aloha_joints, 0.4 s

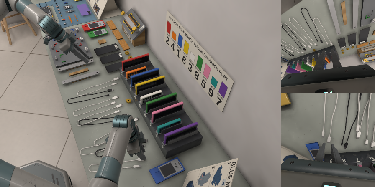R joints 65 44 -73 102 -124 87 -108, 667 -284 57, 27 -9 -96, 30 95 0, 24. L joints 91 62 -91 131 -117 71 -121, 585 266 211, 51 -14 -85, 25 97 0, 24. Torso joints 741. Base. Camera 435 -801 1122, 26 60 -75, 92 -40 0
[1.580, 1.088, -1.592, 2.293, -2.048, 1.243, -2.110, 0.19, 1.131, 0.774, -1.280, 1.772, -2.157, 1.517, -1.891, 0.19, 0.741, 0.000, 0.000, 0.000]

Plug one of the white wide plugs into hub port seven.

[1.579, 1.088, -1.592, 2.291, -2.048, 1.243, -2.110, 0.19, 1.014, 0.807, -1.361, 1.953, -2.560, 1.446, -1.687, 0.19, 0.741, 0.000, 0.000, 0.000]
